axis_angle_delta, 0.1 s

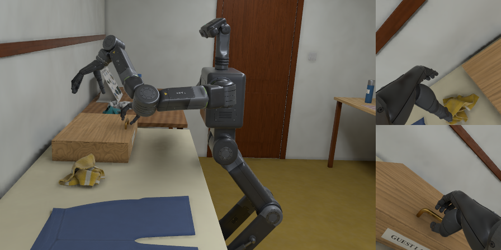R 448 -270 963, 47 0 -88, 88 0 47, 34, tips 15 22 125, 21 71 125, 4 71 125, -12 72 122, -28 74 109. L 578 118 1179, 0 0 -100, -100 0 0, 96, tips 15 12 123, 21 -106 124, 4 -106 125, -13 -107 122, -28 -104 102. Base. Camera 277 1745 1447, -8 -97 -24, -100 7 5

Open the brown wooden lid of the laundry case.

right position: 0.2 0.0 -0.5; gripper: 3.4; thumb: 0.0 -0.1 0.0; index: 0.0 0.0 0.0; middle: 0.0 0.0 0.0; ring: 0.0 0.0 0.0; little: 0.0 0.0 0.0
left position: 0.0 0.0 0.0
base: 0.0 0.0 0.0
